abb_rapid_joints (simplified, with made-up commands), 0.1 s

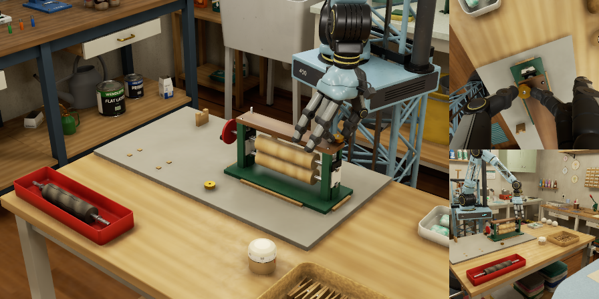R joints -30 17 21 117 -12 46 63, 437 407 195, 5 0 -100, 100 -9 5, 21, tips 0 -23 175, 30 105 172, 0 21 178, -30 100 174. Torso joints 491. Base. Camera 1444 1498 936, -47 -75 -47, -84 54 -2
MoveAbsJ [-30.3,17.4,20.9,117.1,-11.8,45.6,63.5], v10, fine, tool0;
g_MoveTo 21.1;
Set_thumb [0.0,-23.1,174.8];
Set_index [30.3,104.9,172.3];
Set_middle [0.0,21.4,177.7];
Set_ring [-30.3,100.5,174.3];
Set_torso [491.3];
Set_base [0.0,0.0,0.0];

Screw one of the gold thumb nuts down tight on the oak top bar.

MoveAbsJ [-33.5,17.4,17.6,116.6,-10.9,46.3,78.2], v150, fine, tool0;
g_MoveTo 6.3;
Set_thumb [0.0,-4.3,167.4];
Set_index [30.3,107.5,170.5];
Set_middle [0.0,-10.0,163.6];
Set_ring [-30.3,100.1,174.5];
